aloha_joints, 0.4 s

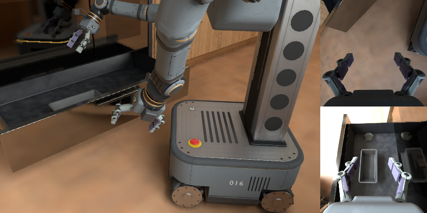R joints 35 22 58 57 -71 121, 683 -290 318, 50 50 -71, 68 -73 -3, 82. L joints -60 117 134 -15 -28 -125, 349 230 275, 44 -31 -84, -89 -25 -38, 106. Torso joints 288. Camera 237 911 760, 4 -85 -52, -100 -6 2
[-1.055, 2.050, 2.343, -0.254, -0.494, -2.188, 1.00, 0.608, 0.389, 1.017, 0.991, -1.233, 2.113, 0.77, 0.288]

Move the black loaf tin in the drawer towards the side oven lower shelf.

[-1.116, 2.168, 2.315, -0.402, -0.536, -1.962, 1.00, 0.607, 0.383, 0.990, 0.994, -1.215, 2.090, 0.77, 0.245]
